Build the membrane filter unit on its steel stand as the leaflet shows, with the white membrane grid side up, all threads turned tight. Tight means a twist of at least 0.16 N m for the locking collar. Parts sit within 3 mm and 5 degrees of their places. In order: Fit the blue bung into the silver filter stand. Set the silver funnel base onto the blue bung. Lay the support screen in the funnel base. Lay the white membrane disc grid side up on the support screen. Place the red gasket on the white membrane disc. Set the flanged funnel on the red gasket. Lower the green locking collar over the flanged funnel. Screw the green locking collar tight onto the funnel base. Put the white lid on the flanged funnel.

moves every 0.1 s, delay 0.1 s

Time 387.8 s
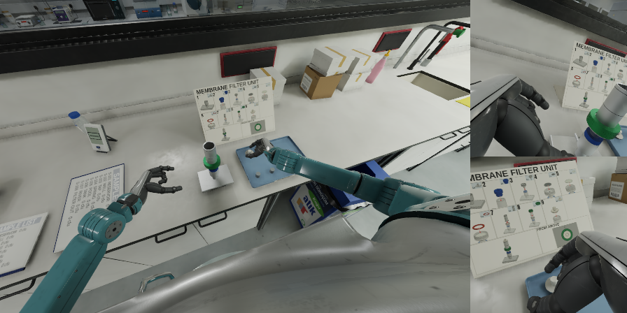C552 R516637364431568525534501594026t515518624i515575625m506544574e597590285 L444621319576550543549500413051t515498624i515408625m506456574e401604207

R525527531501496503500
R517525520501497502500t501514497i501486497m500500498
R509520511t500503500i500497500m501500500
R504512504t499499500i499502500m500500501
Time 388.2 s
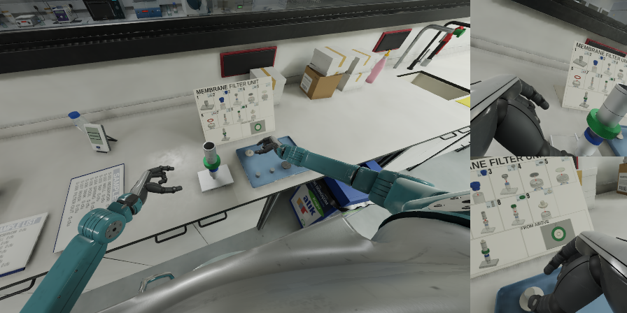C552 R527647377426563522528500596019t516523624i516570625m506543574e594589289 L444621319576550543549500413051t515498624i515408625m506456574e401604207

Rt499494501i499507501m500500501
hold
hold
R495503501
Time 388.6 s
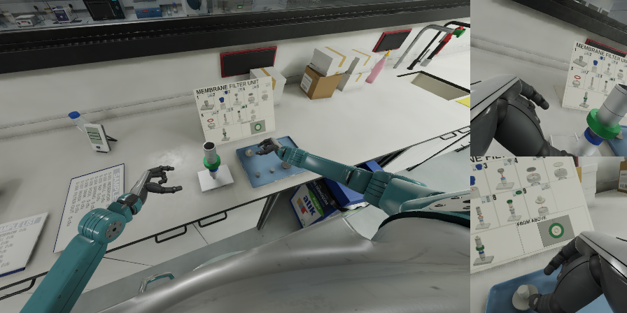C552 R528650378426563522528500596021t515522624i515572625m506543574e593590289 L444621319576550543549500413051t515498624i515408625m506456574e401604207

R490507502500500501500
R485510504
R484511505500501500500
R485511504
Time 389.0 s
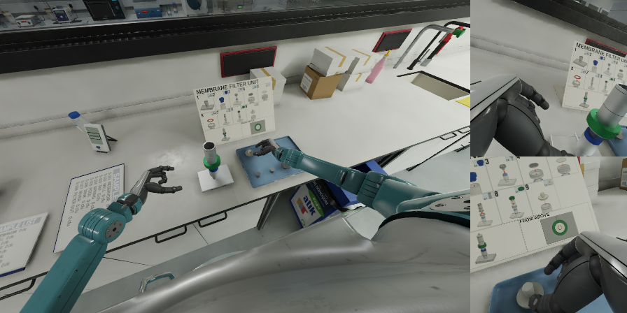C552 R524653379425563522528500596022t515521624i515572625m506543574e589592290 L444621319576550543549500413051t515498624i515408625m506456574e401604207

R488510503
R491507503
R493505502
hold
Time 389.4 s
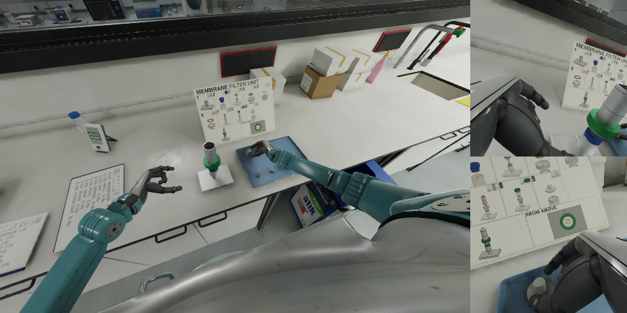C552 R519657380426563522529500596022t515521624i515572625m506543574e582596291 L444621319576550543549500413051t515498624i515408625m506456574e401604207

hold
R500500500
hold
Rt500503500i500498500
Rt500505500i500496500
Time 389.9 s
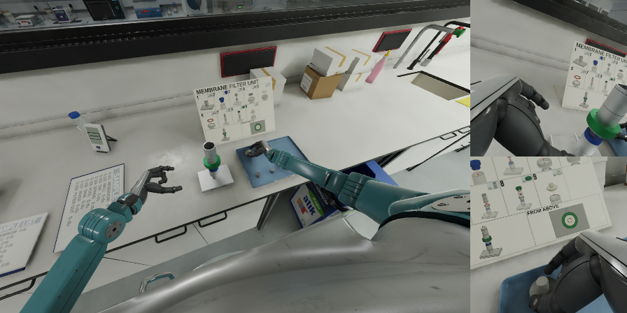C552 R518657380426563522529500596022t515521624i515572625m506543574e580596291 L444621319576550543549500413051t515498624i515408625m506456574e401604207

hold
Rt500504500i500496500
Rt500503500i500496500
Rt500503500i500496500
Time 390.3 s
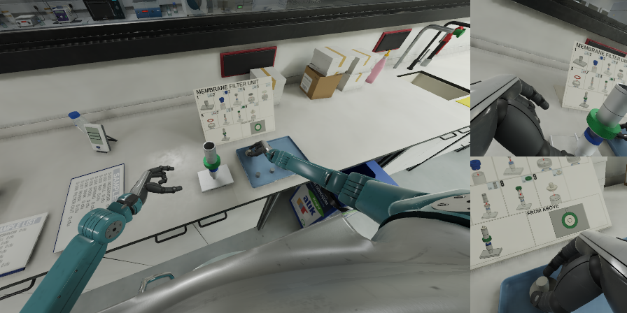C552 R518657380426563522529500596014t515527624i515568625m506543574e580596291 L444621319576550543549500413051t515498624i515408625m506456574e401604207

Rt500503500i500496500
Rt500503500i500496500
Rt500504500i500496500
Ri500496500
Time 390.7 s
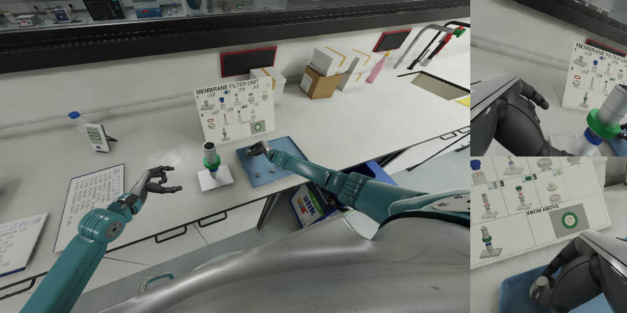C552 R518657380426563522529500596009t515530624i515563625m506543574e580596291 L444621319576550543549500413051t515498624i515408625m506456574e401604207

Rt500503500i500496500
Rt500499500i500499500
Rt500503499i500496499m500500499
Rt500508498i501493498m500500497
R500499500
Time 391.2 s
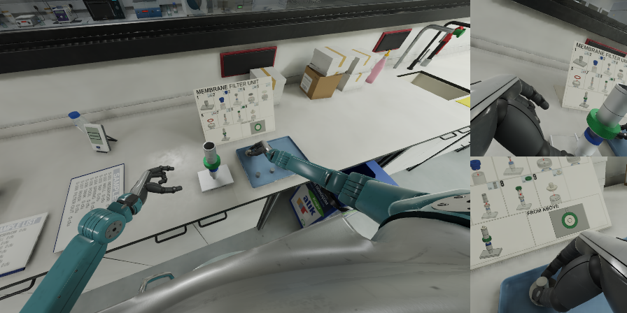C552 R518657380426563522529500596006t515532624i515560625m506543574e581596291 L444621319576550543549500413051t515498624i515408625m506456574e401604207

R500493500t501508498i501493498m500500497
R500484500m500500497
R499472499500499501500m500500497
R498463498m500500497e524479508
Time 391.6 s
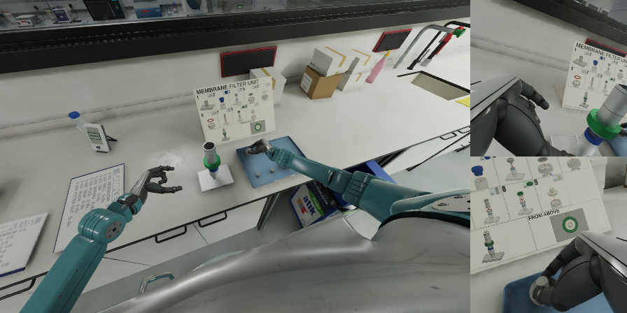C552 R518653380426563522529500596004t515533624i516560625m506544570e583595291 L444621319576550543549500413051t515498624i515408625m506456574e401604207

R496456495500497500500e526474510
R493453491500496500500m500500497e525473509
R490453486500494500500
R487454484500492500500m500500497
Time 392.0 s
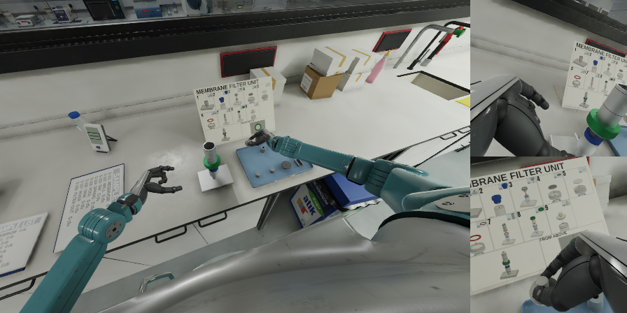C552 R516634377425563519525500597004t515533624i516560625m506544567e593585294 L444621319576550543549500413051t515498624i515408625m506456574e401604207

R484456481500491500500
R481459478499489500500
R479462475499488500500m500501498
R477464473500487501500
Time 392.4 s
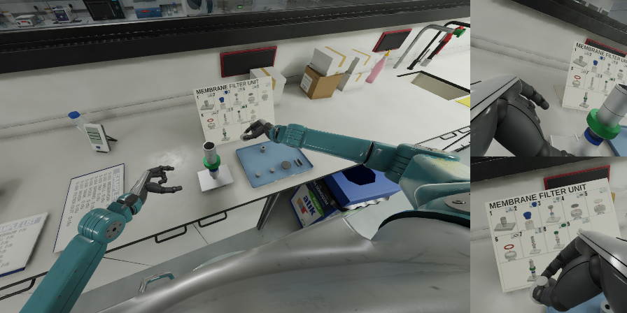C552 R508616369423563509511500599004t515533624i516560625m507544564e600574297 L444621319576550543549500413051t515498624i515408625m506456574e401604207

R476466472500487501500
R476466472500487500500
R478469474500488500500
R480473476500489500500e499484509
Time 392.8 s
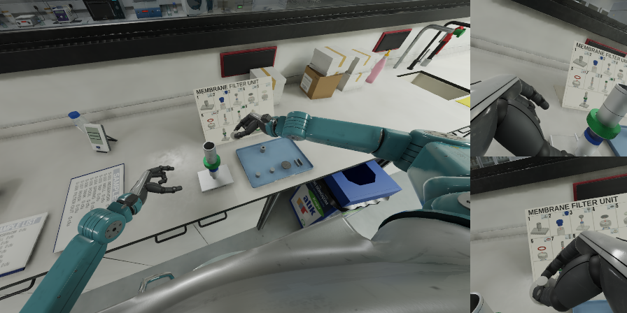C552 R498601356422563495493500600005t515533624i516560625m507545563e602567300 L444621319576550543549500413051t515498624i515408625m506456574e401604207

R485479482500491500500
R490486488500494500500
R495493494
R498497498
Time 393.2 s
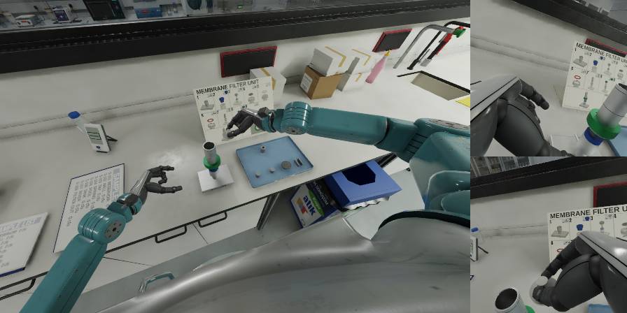C552 R493594349424563487483500598005t515533624i516560625m507545563e601562304 L444621319576550543549500413051t515498624i515408625m506456574e401604207

R499499500500499501500
hold
hold
R493500498
